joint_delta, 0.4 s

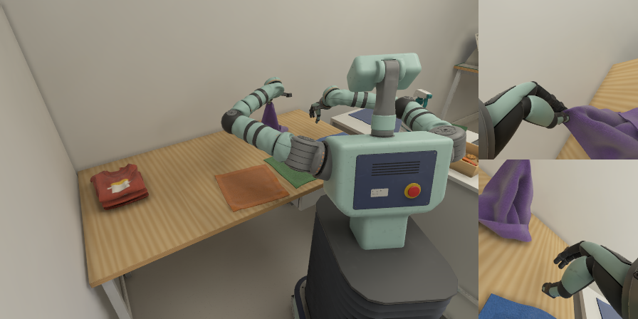R joints 102 33 -68 83 74 -86 90, 660 33 902, 14 3 -99, 97 20 14, 40, tips 13 13 104, 18 66 105, 4 66 105. L joints 90 71 -56 97 66 -75 81, 707 263 990, 39 3 -92, -92 -7 -39, 0, tips 14 -31 105, 19 -43 106, 6 -43 104. Torso joints 130. Base. Camera -630 452 1523, 84 -2 -55, -5 -100 -4

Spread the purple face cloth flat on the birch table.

R500500500500500500500501t500500500i500500500m500500500 L519523537542443494531500t504465481i496525486m499508495 B500500500
